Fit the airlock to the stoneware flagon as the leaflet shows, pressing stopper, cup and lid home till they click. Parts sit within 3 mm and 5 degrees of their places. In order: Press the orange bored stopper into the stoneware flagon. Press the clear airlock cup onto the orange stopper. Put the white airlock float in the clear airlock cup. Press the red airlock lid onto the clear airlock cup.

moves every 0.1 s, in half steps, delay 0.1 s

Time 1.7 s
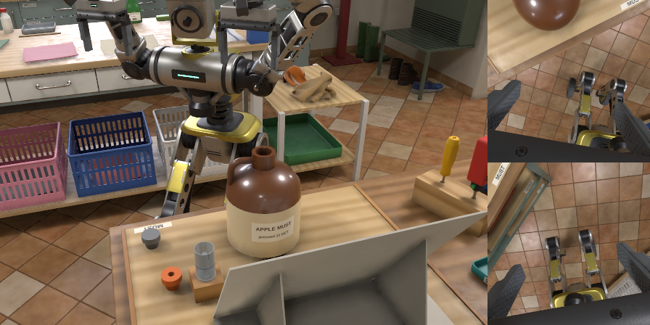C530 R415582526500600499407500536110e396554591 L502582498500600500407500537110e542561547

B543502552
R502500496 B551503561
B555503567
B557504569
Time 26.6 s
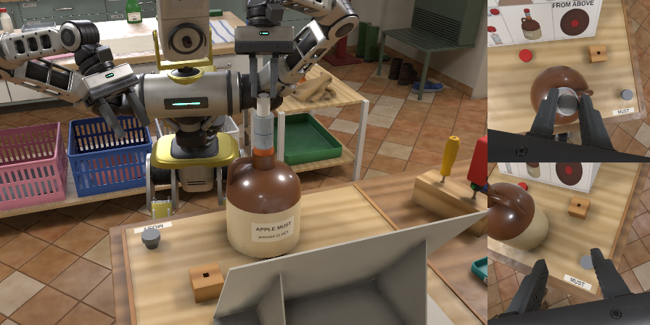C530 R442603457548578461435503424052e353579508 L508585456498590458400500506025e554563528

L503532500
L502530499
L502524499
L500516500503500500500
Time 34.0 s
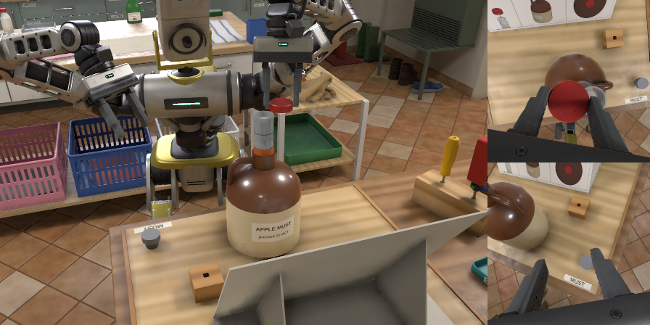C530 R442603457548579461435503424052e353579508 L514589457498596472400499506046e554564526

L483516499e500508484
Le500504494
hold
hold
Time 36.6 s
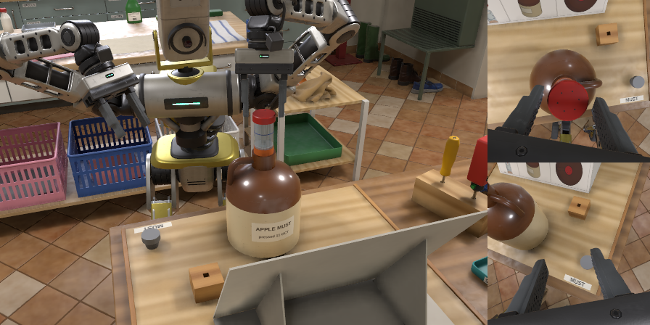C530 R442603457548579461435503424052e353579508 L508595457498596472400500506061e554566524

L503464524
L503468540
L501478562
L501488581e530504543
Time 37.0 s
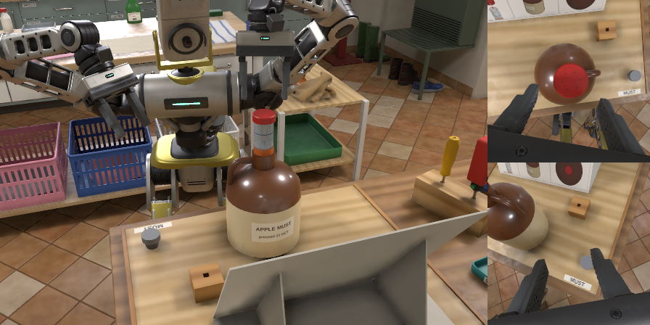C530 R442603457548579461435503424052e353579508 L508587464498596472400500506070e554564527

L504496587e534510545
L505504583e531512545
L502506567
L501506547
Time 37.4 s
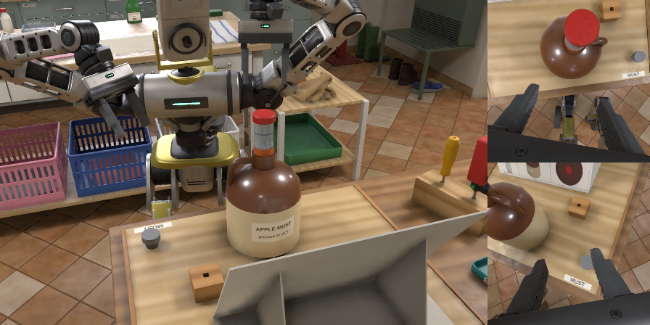C530 R442603457548578461435503424052e353579508 L509587482498596471400500506070e561565537

L501504526
hold
hold
hold
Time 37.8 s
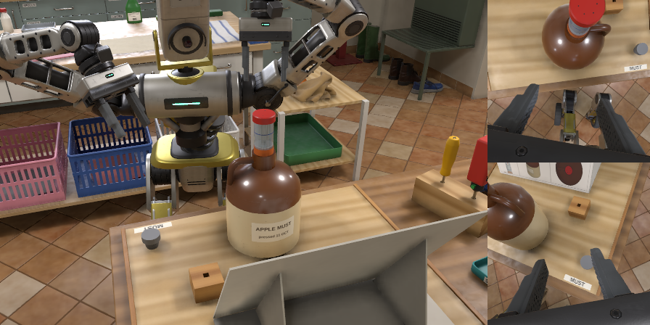C530 R442603457548578461435503424052e353579508 L510588487498596472400500505070e563566541

hold
hold
hold
hold
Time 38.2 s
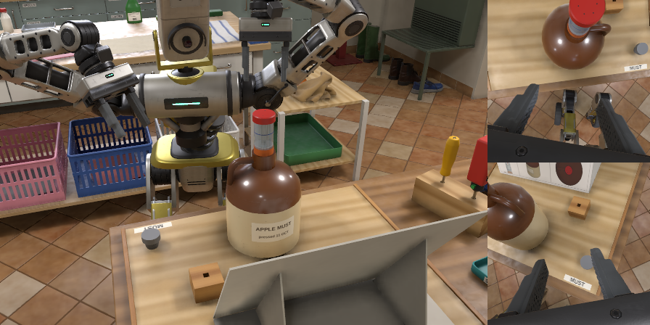C530 R442603457548578461435503424052e353579508 L510588487498596472400500506070e563566541

hold
hold
hold
hold
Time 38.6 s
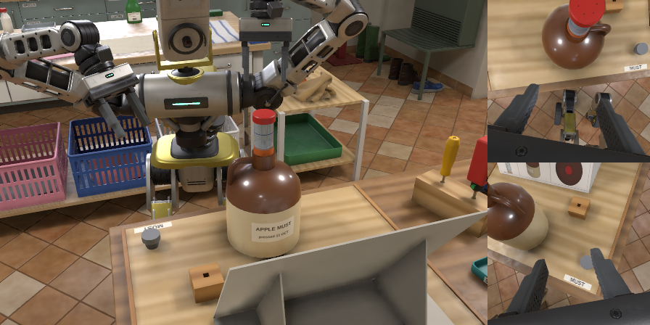C530 R442603457548579461435503424052e353579508 L510588487498596472400500506070e563566541

done
